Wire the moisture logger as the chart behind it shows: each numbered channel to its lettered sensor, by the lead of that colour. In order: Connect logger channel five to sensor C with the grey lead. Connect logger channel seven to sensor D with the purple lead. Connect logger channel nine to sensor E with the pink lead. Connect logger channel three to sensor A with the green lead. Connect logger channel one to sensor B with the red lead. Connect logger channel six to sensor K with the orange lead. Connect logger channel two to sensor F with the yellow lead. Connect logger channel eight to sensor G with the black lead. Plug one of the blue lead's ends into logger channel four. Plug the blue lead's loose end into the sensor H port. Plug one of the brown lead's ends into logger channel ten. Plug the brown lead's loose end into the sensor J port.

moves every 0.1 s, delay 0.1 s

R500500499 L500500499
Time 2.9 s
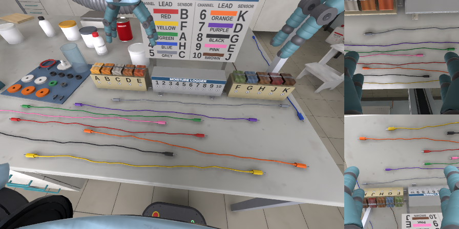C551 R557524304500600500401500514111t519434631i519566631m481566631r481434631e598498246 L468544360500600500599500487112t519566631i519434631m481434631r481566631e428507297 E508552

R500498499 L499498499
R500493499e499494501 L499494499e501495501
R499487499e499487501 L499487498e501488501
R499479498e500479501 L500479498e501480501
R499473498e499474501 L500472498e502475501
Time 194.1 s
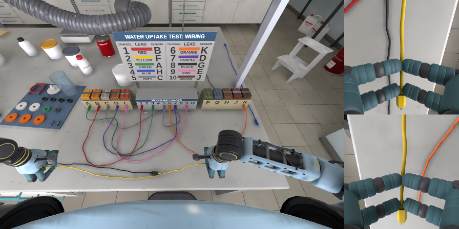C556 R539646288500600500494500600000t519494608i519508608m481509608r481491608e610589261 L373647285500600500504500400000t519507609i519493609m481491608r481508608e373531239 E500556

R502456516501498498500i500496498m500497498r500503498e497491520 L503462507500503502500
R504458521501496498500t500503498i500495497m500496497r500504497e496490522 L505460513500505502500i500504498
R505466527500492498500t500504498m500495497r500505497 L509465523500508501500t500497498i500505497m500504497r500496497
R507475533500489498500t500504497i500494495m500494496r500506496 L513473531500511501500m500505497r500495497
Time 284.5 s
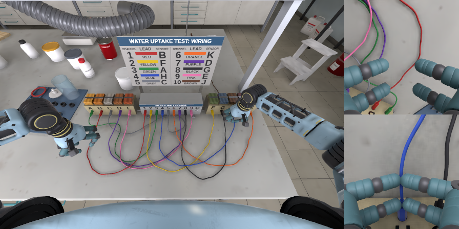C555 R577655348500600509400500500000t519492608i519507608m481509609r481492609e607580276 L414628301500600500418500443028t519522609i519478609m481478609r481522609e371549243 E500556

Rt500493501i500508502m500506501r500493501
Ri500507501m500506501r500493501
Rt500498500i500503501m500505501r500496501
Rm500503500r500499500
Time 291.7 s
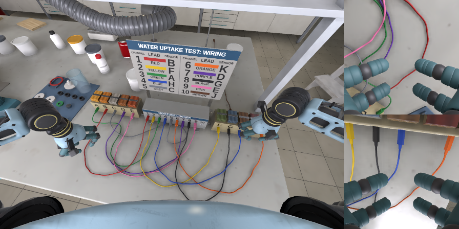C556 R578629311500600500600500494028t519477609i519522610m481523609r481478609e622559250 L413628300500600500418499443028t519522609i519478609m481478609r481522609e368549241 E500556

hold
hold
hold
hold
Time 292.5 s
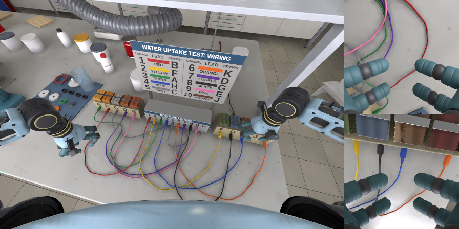C556 R578628311500600500600500494028t519477609i519522610m481523609r481478609e624559250 L413628301500600500418500443028t519522609i519478609m481478609r481522609e370549242 E500556

hold
R501499504
R504500513
R506500524
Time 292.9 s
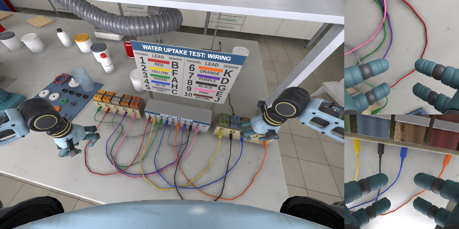C555 R579628312500600501600500494028t519477609i519522610m481523609r481478609e624559251 L414628301500600500418500443028t519522609i519478609m481478609r481522609e371549242 E500556

R508500532
R510500540
R511500548
R511500554500500500500
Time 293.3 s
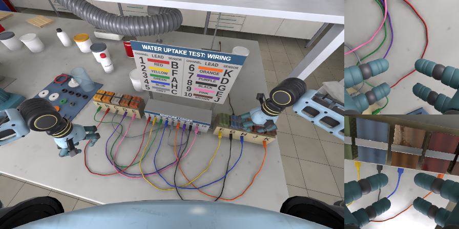C556 R582628325500600500600500493028t519477609i519522610m481523609r481478609e620568258 L413628301500600500418500443028t519522609i519478609m481478609r481522609e370549242 E500556

R510501558
R509501560
R508503559
R505506556
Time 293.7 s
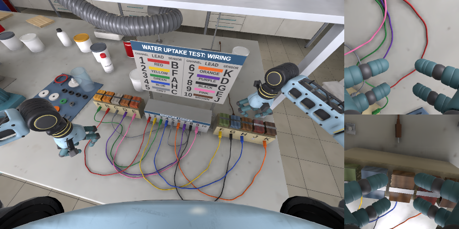C556 R585629341499600499600501493028t519477609i519522610m481523609r481478609e614574268 L413628301500600500418500443028t519522609i519478609m481478609r481522609e370549242 E500556

R503512552
R500519543
R499525534
R498530524
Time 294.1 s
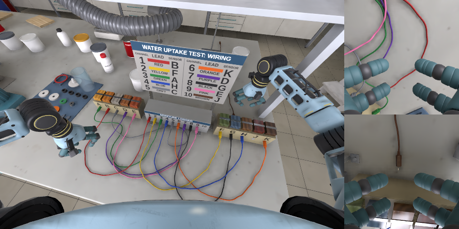C556 R586633357499600499600501493028t519477609i519522610m481523609r481478609e603578282 L414628301500600500418500443028t519522609i519478609m481478609r481522609e371549241 E500556

R498533515
R498533508
R499531504
R499527502
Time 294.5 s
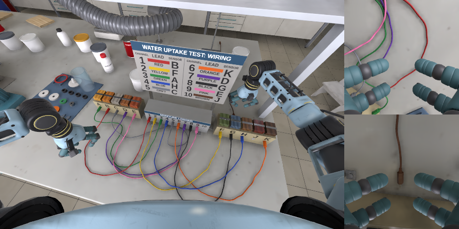C556 R585643363500600499600500494028t519477609i519522610m481523609r481478609e596580287 L414628300500600500418500443028t519522609i519478609m481478609r481522609e371549241 E500556

R500521500
R500514499
hold
hold
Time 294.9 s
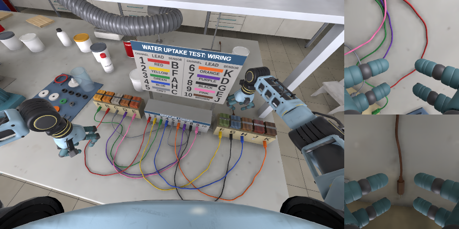C556 R585650363500600500600500494028t519477609i519522610m481523609r481478609e593582288 L414628300500600500418500443028t519522609i519478609m481478609r481522609e371549241 E500556

R500500499
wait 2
R500507501t500505500i500495500m500495500r500505500
R499516503
R499524504500501500500t500505500i500495500m500495500r500505500
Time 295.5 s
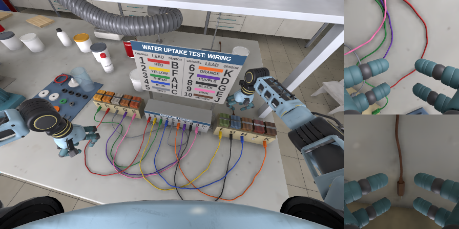C556 R585651364500600500600500494027t519478609i519521609m481522609r481478609e592582288 L414628301500600500418500443028t519522609i519478609m481478609r481522609e371549242 E500556

R500526504t500501500i500499500m500499500r500501500
R500525502t500502499i500496498m500496498r500503498
R500522500t500503500i500498500m500497500r500502500
R500518499t500502499i500497498m500497498r500503499
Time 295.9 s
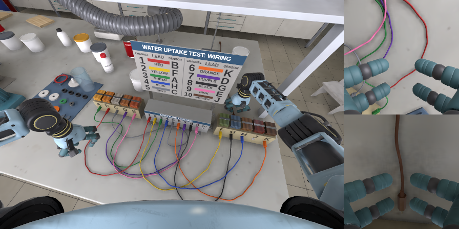C556 R584659365500600500600500493018t519482609i519517609m481518609r481483609e587584291 L414628301500600500418500443028t519522609i519478609m481478609r481522609e371549241 E500556

R500513499t500504498i500494497m500495497r500506497
Rt500501500i500498500m500499500r500501500
R500503499t500500501i500501501m500500501r500500501
Ri500503502m500502502r500498502
